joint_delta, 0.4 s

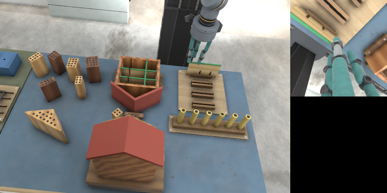R joints 43 -70 40 134 -5 7 -56, 416 11 926, 0 0 -100, 99 -10 1, 36. Torso joints 873. Base. Camera 1177 -196 1666, -58 0 -81, -8 100 6

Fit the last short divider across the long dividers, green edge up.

R500472505488513509459500 B500500500
